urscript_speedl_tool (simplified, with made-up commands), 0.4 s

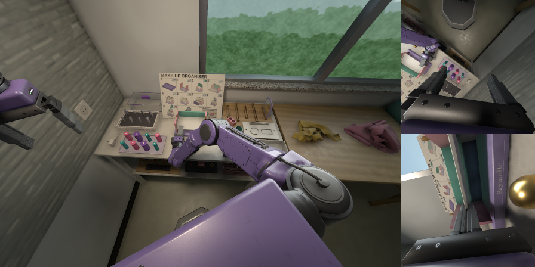R -121 661 513, 3 0 100, 0 100 0, 5. L -355 262 186, 0 100 0, -90 0 -44, 94. Base. Head -26 54. Camera 731, 0 81 58, 100 0 0

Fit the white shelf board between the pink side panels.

right: speedl(in_tool([0.000, 0.000, 0.004, 0.00, 0.00, 0.00]), a=5)
right: rq_move(255)
left: speedl(in_tool([0.000, 0.000, 0.000, 0.00, 0.00, 0.00]), a=5)
left: rq_move(0)
set_base([0.000, 0.000, 0.000])
set_head([0.00, 0.00])
